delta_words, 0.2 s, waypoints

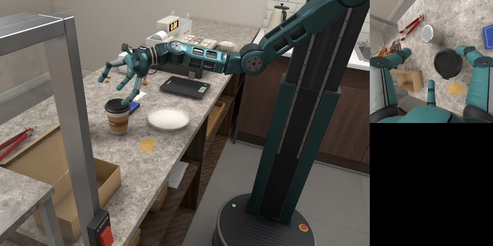R -211 447 895, -66 71 -24, 67 70 24, 107, tips 0 -56 152, 57 33 153, -56 32 153. Camera 629, 4 54 84, 100 -7 0

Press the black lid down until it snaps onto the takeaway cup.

R right 34 up 31 away 11 tipaway 0 close 5t500497500i494497500m504498499
